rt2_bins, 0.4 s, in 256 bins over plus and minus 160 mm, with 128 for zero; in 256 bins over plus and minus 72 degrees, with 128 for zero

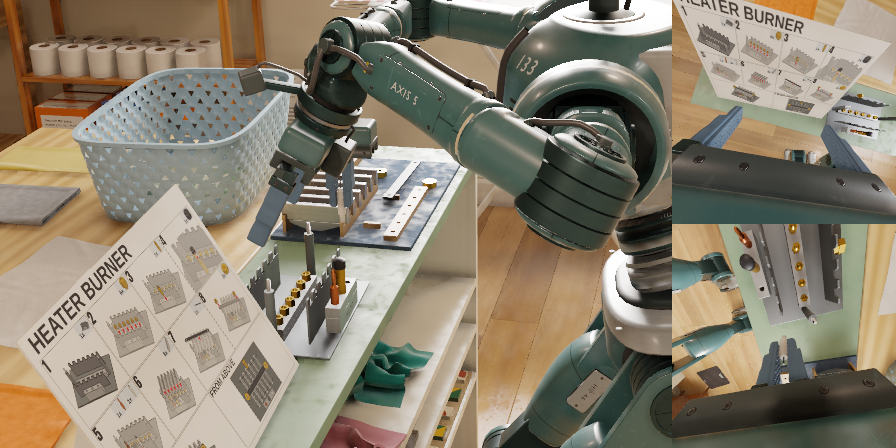R 401 -100 149, 0 0 -100, 100 -9 0, 11. L 386 336 313, 47 -3 -88, -7 -100 -1, 110. Base. Camera 88 1441 792, 19 -90 -40, -98 -18 -5

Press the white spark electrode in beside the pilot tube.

0 117 180 97 128 128 128 255 128 128 128 128 128 128 0 128 128 128
